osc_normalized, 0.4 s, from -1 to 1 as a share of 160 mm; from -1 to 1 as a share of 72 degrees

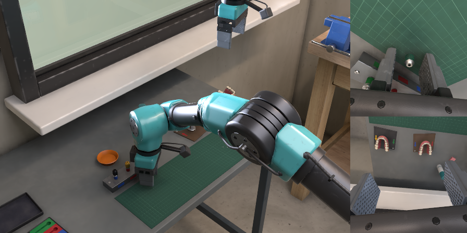R 677 -306 334, 0 0 -100, 0 100 0, 94. L 774 16 22, 3 0 -100, -29 96 0, 36. Camera 280 785 905, 38 -71 -60, -89 -46 -1

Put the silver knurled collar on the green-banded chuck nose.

[0.000, 0.000, 0.000, 0.000, 0.000, 0.000, -1.00, 0.002, 0.002, -0.045, 0.000, 0.000, 0.000, 0.23]
